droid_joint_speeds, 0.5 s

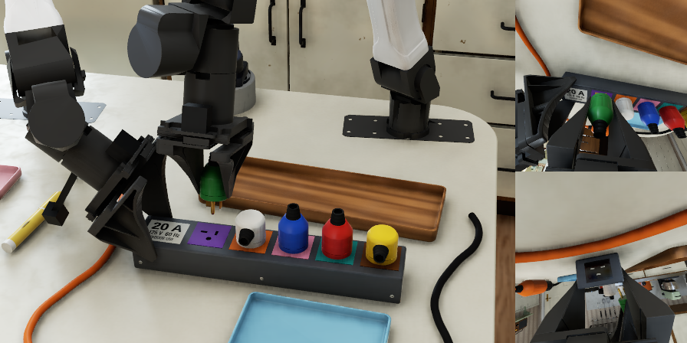R joints 29 24 107 15 49 -44, 413 -5 29, 6 78 -62, -100 7 0, 60. L joints 37 20 89 55 99 30, 377 65 85, 31 -5 -95, 11 99 -2, 33. Camera 1127 253 601, -83 -15 -54, -16 99 -3

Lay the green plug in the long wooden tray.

[0.02, 0.02, -0.05, 0.03, 0.06, 0.04, 0.00, 0.66, -0.90, 1.34, -0.87, 0.67, 0.35, 0.62]
